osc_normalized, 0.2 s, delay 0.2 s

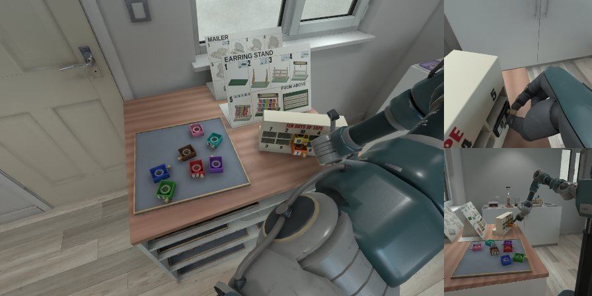R 95 -688 888, 35 -54 -77, -84 -55 0, 0, tips 16 35 124, 16 56 125, 6 45 62, -10 43 55, -22 42 50. Base. Head -50 48. Camera 101 -67 1421, 43 -51 -74, -77 -64 0

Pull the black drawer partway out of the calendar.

[-0.010, 0.020, 0.001, 0.000, 0.000, 0.000, 1.00, 0.003, 0.017, -0.009, 0.005, -0.019, -0.008, 0.000, 0.000, 0.000, 0.001, -0.002, 0.008, 0.000, 0.000, 0.000, 0.000, 0.000, 0.000, 0.000, 0.000]
